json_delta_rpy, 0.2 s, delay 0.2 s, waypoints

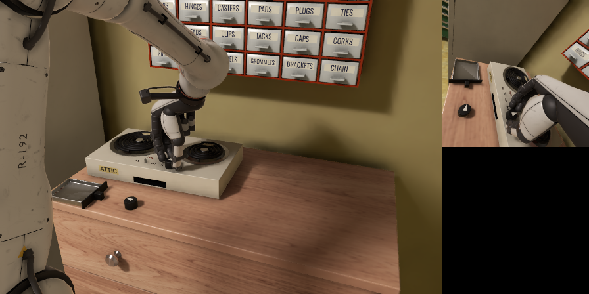R 532 284 83, 0 1 -100, 30 95 0, 32, tips 21 39 176, 34 92 178, 9 92 178, -15 60 81, -32 59 74. Base. Camera 7 -363 505, 66 61 -43, 68 -74 0

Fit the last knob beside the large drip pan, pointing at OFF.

{"arm": {"position": {"x": 0.1, "y": 0.2, "z": -0.4}, "rotation": {"roll": -0.3, "pitch": -0.3, "yaw": 0.1}, "grip": 0.31, "thumb": {"thumb_x": 0.5, "thumb_y": -5.0, "thumb_z": 0.0}, "index": {"index_x": 0.0, "index_y": 5.3, "index_z": 0.0}, "middle": {"middle_x": 0.0, "middle_y": 6.2, "middle_z": 0.0}, "ring": {"ring_x": 0.5, "ring_y": -2.8, "ring_z": 6.1}, "little": {"little_x": 1.5, "little_y": -2.3, "little_z": 6.6}}, "base": {"forward": -0.1, "left": 0.1, "turn_left": 0.0}}
